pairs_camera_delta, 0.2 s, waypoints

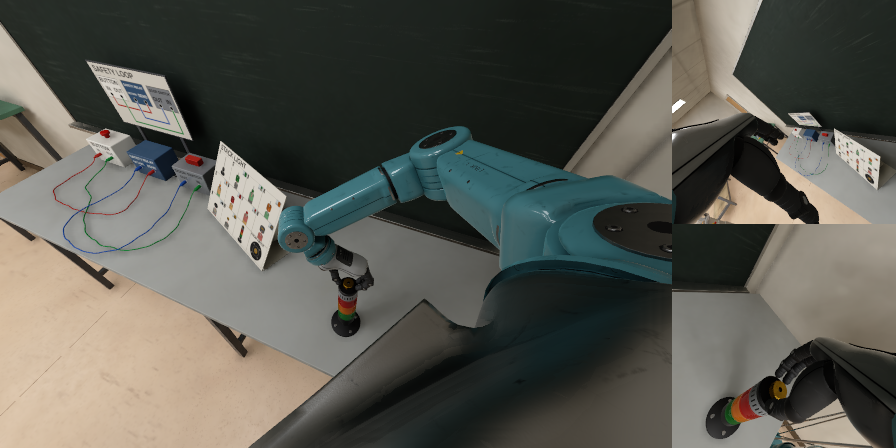R 31 139 652, 0 66 75, 99 12 -11, 32, tips 15 23 124, 24 70 125, 7 70 125. L -149 -267 33, -12 52 85, 60 72 -35, 96, tips 15 12 123, 21 -106 124, 4 -106 125. Base. Camera 827, 0 -66 -75

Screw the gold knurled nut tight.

R: position x=+0 y=+0 z=+0 rotation rx=+0.0 ry=+0.3 rz=+0.2 grip=-2 thumb thumb_x=+0 thumb_y=+3 thumb_z=+0 index index_x=+0 index_y=-2 index_z=+0 middle middle_x=+0 middle_y=-2 middle_z=+0 | L: position x=+0 y=+0 z=+0 rotation rx=-0.1 ry=+0.0 rz=-0.1 | base forward=+0 left=+0 turn_left=+0.0
